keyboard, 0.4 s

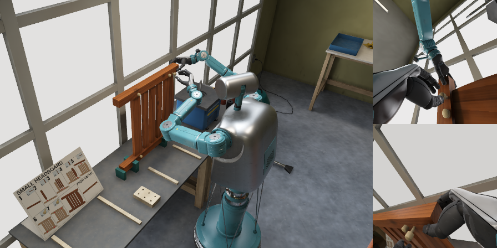R -28 932 1881, -50 34 -80, -85 0 53, 38, tips 16 18 124, 21 71 126, 5 71 125. L 8 939 1799, -84 -2 54, -48 50 -72, 17, tips 15 -31 125, 21 -64 126, 4 -63 126. Base. Camera 1474, 3 59 81, 100 -6 0

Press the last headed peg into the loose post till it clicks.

R> x15 L> a4 w2 x16 thumb 0 -6 0 index 0 9 1 middle 0 8 1
